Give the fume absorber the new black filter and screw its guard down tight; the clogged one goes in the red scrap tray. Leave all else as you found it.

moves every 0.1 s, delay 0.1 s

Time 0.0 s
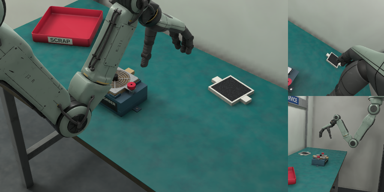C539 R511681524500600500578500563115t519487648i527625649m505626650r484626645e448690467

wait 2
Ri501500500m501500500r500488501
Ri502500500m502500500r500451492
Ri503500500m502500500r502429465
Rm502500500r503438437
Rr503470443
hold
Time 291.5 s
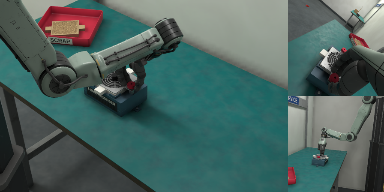C539 R488722541500600500425500566026t519533649i531578650m508577650r487549580e439671485

R499500499500515500500t500504499i500498500m500497499
R499500499500526499500t501513496i499495498m499493497r500500497
R499500499500536499500t502518494i499493497m499491495r500500496
R499500499500541500500
R499500500500542500500t503520493i499491497m500490495r500500497
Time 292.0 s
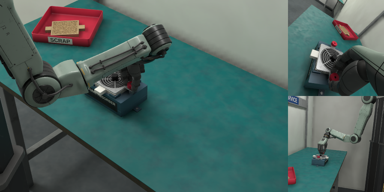C539 R488722541500600499463501593018t519538648i531575649m508575650r487549577e429675479

R499499500500542499500t503524491i498488496m500487494r500500497
R499499500501540499500t504527490i498487496m500486494r500500497
R499499500501537499500t504528490i497486496m499484494r500500497
R499499500500534499500r500501497
R499499500500531499500t503526490m499485494r500501497
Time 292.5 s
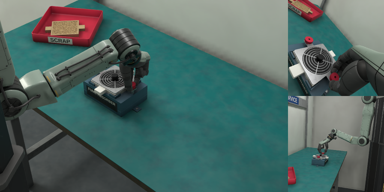C539 R487722541499600500529501596017t519538648i531575649m508575649r487549573e409678470

R499499500500529499500t503524492i498488496m499487495r500501497
R499499500500528499500t502521493i499489496m500489495r500501497
R499499500500527499500t501518494i499490497m500490496
R499499500500527500500t501517495i499491497r500502498
R499499501500527500500t501516495m500491496
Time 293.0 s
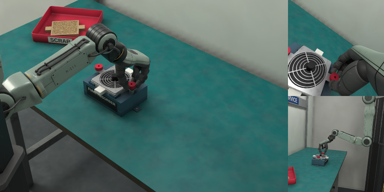C539 R487722541500600500575500566018t520538648i531575650m508575650r487550568e401678464

R499499501499527499500i498492497
R499499500499528500500
R500499500500529500500m499490496
R500499500500531500500t502518494i499490497m499489495
R500499501499534500500t502521493i499489497m499488495
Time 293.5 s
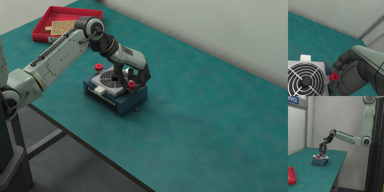C539 R487722541500600500599500513018t520538648i530575649m508575650r487552567e404678465

R500499501499536500500
R500499501500538500500t502522492
R500500501500540500500t502521493
R500500501499542501500
R500499500499538501500
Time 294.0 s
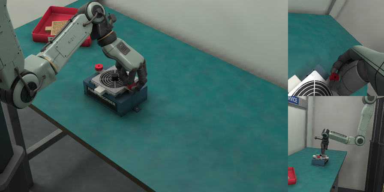C539 R487722541501600501587500451018t520538648i531575650m508575650r487552567e413677479

R500499500499522501500t501520494m500489496
R500499500500507501500
hold
R500499500500500500500t502519494i498491497
Rt501518494m499490496
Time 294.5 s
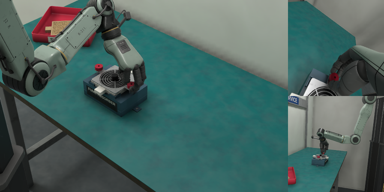C539 R487722541500600500564500423018t520538648i531575650m509575650r487552567e419675489

Rt501512496i499494498m499493497
Rt500504499i500498499m500498499
R500500499500499500500t500499500i501500500m501500500
R500500500500498500500i500501500m501501500
R500499500500497500500i500501500m500501500
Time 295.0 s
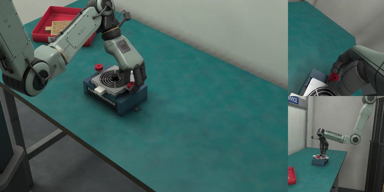C539 R487722541500600500565500424021t520536649i532575650m509576650r487552567e419675489

R499500500500492500500t500499500i499501500m500501500
R500500500500484500500t500497500i500504500m500503500
R500500500500472500500t500495500i500506500m500506500r500498504
R499500499500463500500i500505500m499506499r500498506
R499500498500460500500i499502500r500499506
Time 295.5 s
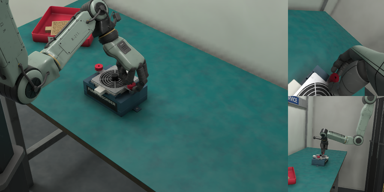C539 R487722541500600499582500443027t519533649i531580650m509579650r487551568e415676483

R499499499501461500500m499500500r500499507
R500500500501463500500m500499500r500499506
R500500499501466500500r500498505
R500500499501468499500r500499503
R500500499501470499500
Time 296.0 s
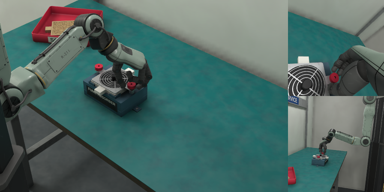C539 R487722541499600499599501511032t519531648i531582650m508582650r487549578e405678467

R500500499501472500500
R500500500501473500500
R500501500500473500500
R500500499500474500500
R501500499500473500500
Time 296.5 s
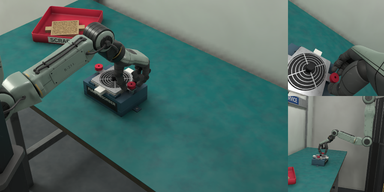C539 R487722541500600499579500561032t519531648i531582650m508582650r487548579e401678464

R500500500500472500500
R500500500500472500500
R501500500500471501500
R501501499500468501500
R501500500500465500500
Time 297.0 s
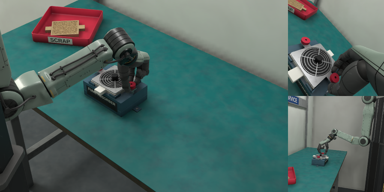C539 R487722541500600500532500595032t519531648i531582650m508582650r487548579e407678468

R501500500500462500500
R501500500499460501500
R501500500499459501500
R501500500499458501500
R501500500499458501500
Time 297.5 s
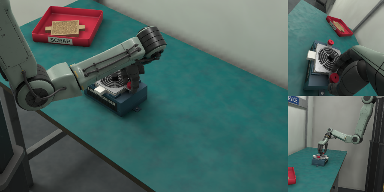C539 R487722541501600500467500594032t519531648i531582650m508582650r487548579e425676477

R500499501499463501500
R500499500499478501500
hold
R499500500499499500500
hold
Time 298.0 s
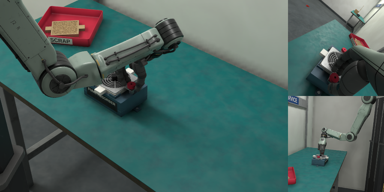C539 R488722541500600500425500566032t519531648i531582650m508582650r487548579e438671485

R500500500t500501500i500499500m500499500
R500500500500501500500t500504500i500496500m500496500
R500500500500503500500
R500500500500508500500t500504500i500496500m500496500
R500500499500515500500t500504500i500496500m500496500
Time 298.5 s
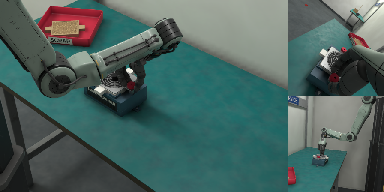C539 R488722541500600500426500567026t520533648i531579650m508579650r487548579e438671485

R499500499500527500500i500496500m500496500
R499500500500536499500t500503500i500501500m500501500
R499500500500541499500t502513496i499495498m500494497r500500499
R499500499501542499500t503527491i498488496m499488495r500500496
R499500500501541499500t504533487i498484495m499484493
